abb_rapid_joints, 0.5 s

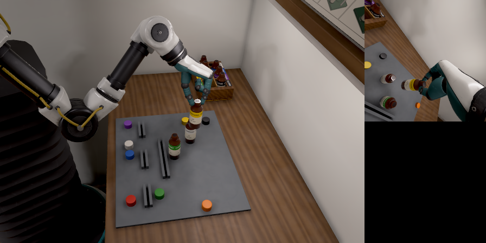R joints 24 18 110 -10 -102 7, 474 -400 217, -12 -30 -95, 94 -35 0, 7, tips 15 30 124, 16 60 126, 6 45 63, -10 42 56, -22 41 51. Torso joints 447. Base. Camera 59 -920 735, 43 61 -67, 83 -55 3
MoveAbsJ [23.6,17.6,109.6,-9.8,-101.7,6.6], vmax, fine, tool0;
g_MoveTo 7.1;
Set_thumb [15.5,30.3,124.4];
Set_index [16.0,59.7,125.8];
Set_middle [6.2,45.1,62.6];
Set_ring [-10.4,42.3,55.9];
Set_little [-21.6,41.4,51.1];
Set_torso [446.5];
Set_base [0.0,0.0,0.0];

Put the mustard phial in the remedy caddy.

MoveAbsJ [33.8,1.6,96.1,-13.6,-91.0,-11.3], vmax, fine, tool0;
g_MoveTo 0.0;
Set_thumb [17.0,44.2,120.4];
Set_index [17.6,46.5,121.4];
Set_middle [6.2,45.1,62.4];
Set_ring [-10.2,42.2,56.0];
Set_little [-21.2,41.3,51.0];
Set_base [-0.1,0.0,0.0];
